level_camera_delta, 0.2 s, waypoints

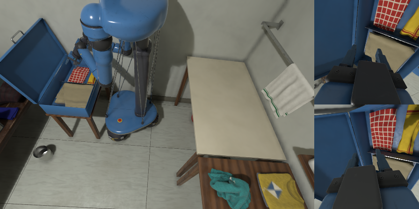R -611 926 1180, -58 81 1, 81 58 -2, 54. L -616 925 1010, -58 81 2, 81 58 -2, 59. Base. Camera 1215, 8 81 58, 99 -10 0

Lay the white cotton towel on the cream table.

R493430421501500521507 L494431419500499521501 B500500500
